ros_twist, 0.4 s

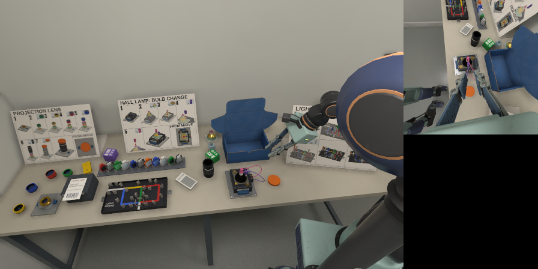R 351 259 248, 3 51 -86, 89 37 25, 23. Base. Camera -285 363 896, 71 21 -68, 23 -97 -5

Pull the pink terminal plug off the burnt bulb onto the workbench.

twist: {linear: {x: 0.046, y: 0.094, z: -0.063}, angular: {x: 0.33, y: 0.58, z: -0.06}}
gripper: {position: 0.023}
cmd_vel: {linear: {x: 0.000, y: 0.000}, angular: {z: 0.000}}
